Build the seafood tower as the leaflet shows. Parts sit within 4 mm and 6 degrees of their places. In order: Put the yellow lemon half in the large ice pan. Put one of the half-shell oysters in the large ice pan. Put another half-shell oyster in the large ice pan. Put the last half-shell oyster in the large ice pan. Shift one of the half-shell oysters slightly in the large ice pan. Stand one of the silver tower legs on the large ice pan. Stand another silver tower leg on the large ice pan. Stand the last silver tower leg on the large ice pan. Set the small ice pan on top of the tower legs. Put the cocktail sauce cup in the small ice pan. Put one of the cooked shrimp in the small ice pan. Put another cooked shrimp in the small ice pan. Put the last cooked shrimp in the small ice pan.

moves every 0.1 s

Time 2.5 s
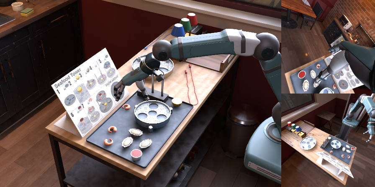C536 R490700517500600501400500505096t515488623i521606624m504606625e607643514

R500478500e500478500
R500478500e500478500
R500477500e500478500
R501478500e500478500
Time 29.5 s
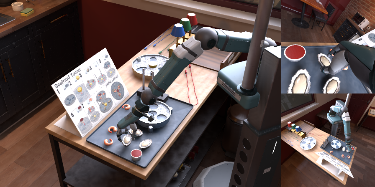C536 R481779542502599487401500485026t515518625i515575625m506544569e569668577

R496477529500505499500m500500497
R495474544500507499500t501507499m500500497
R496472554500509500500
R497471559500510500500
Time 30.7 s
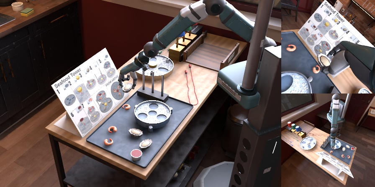C536 R482749611497599487403500525027t515518625i515575625m506545564e580642607

R505483565501511500500
R506484565501511500500
R507486566501511500500
R508488566500511500500
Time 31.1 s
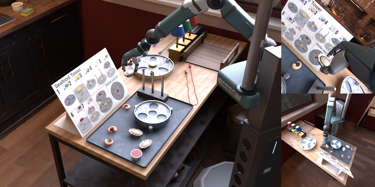C536 R485743637495599488408500540027t515518625i515575625m506545564e584639616

R509491567500511500500
R509495566500511500500
R510498566500511500500
R512502566500511500500
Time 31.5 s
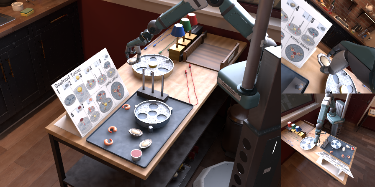C536 R489741663493599489416500554027t515518625i515575625m506545564e586639626

R513507566501510500500
R514515563501510500500
R515522561500510500500
R515532554500509500500
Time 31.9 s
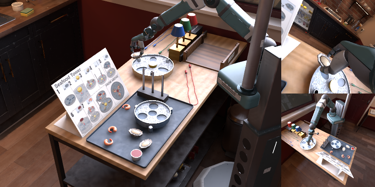C536 R495748688492599490425500566027t515518625i515575625m506545564e586645637

R516541547501507500500
R515546535501505500500
R513546524500504500500
R510536513500503500500
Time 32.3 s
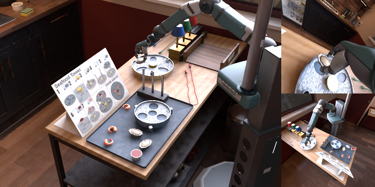C536 R501767700492599491430501571027t515518625i515575625m506545564e584657647

R507523507
R503510503
hold
hold
hold
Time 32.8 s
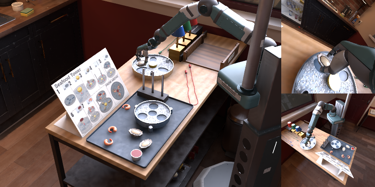C536 R502771701491599491430500572027t515518625i515575625m506545564e583661649

hold
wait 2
R501505499
R501511499500501501500
R501516499
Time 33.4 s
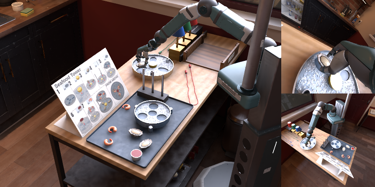C536 R502774701491599491431500572027t515518625i515575625m506545564e582662649

R501517500
R501515500
R501512500t501505499i500495499
Rt500502500i500498500
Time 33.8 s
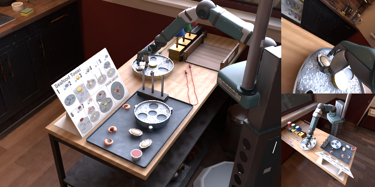C536 R502780701491599491431500572027t515518624i515575625m506545564e581666650

R500502500t500499500i500501500
Rt500497500i500503500
Rt500495500i500505500
Rt500495500i500505500m500499504
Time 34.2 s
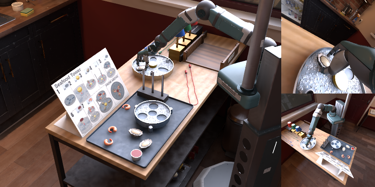C536 R502780701490599491431500572033t515514625i515579625m506545564e581667650

Rt500497500m500500506
Rt500499500m500500506
Rm500500506
hold
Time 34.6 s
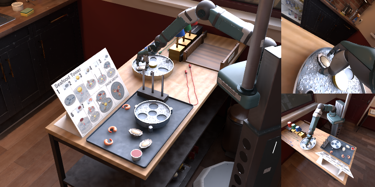C536 R502780701490599491431500572035t515512625i515581625m506544572e581667650

Rm500499503
hold
Rm500500501
R500499500
R500497500
R500494500
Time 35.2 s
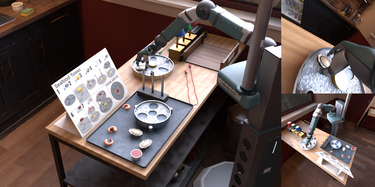C536 R502779701490599491431500572035t515512625i515581625m506544574e581666650

R500488500
R500481499
R500468495501497499500
R500456489503494498500
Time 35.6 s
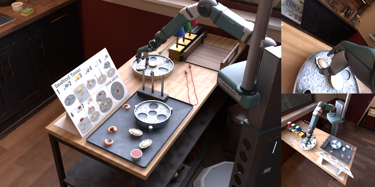C536 R502771700491599491430500571035t515512625i515581625m506544574e583661648

R499448478504491498500
R499447468505489498500
R498451458505486498500
R498458450505485497500
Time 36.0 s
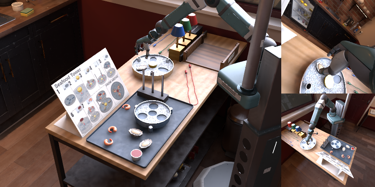C536 R502751689494600497420497560035t515512625i515581625m506544574e588644639

R498467442505484497500
R497475437505483498500
R497483434505482498500
R497489433505481498500
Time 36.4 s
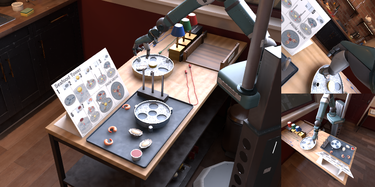C536 R501739665497600504408496538035t515512625i515581625m506544574e593633627

R497494432506481498500
R497498432505481499500
R497502431505480499500
R497505431506480500500
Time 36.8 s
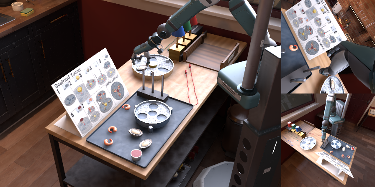C536 R499738639497599512401496511035t515512625i515581625m506544574e595629616

R498509431506480500500
R498511431505480500500
R498514432505481500500
R498517432505480500500
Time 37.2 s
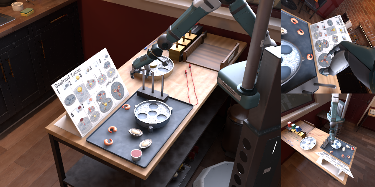C536 R498742612493598519402496483035t515512625i515581625m506544574e592630606

R499520433506480501500
R499521435505481502500
R499524436505481502500
R500527437505481502500
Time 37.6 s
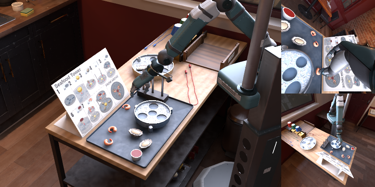C536 R496751586485596524410497456035t515512625i515581625m506544574e587634596

R500530439505482502500
R500533441505483502500
R500534448505484502500
R500533457504487503500
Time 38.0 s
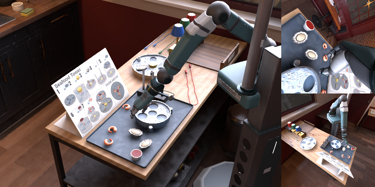C536 R495764564477593527424500435035t515512625i515581625m506544574e580644585

R501526470503491502500
R501517481501495501500
R501508491500498501500
R501502496500499501500
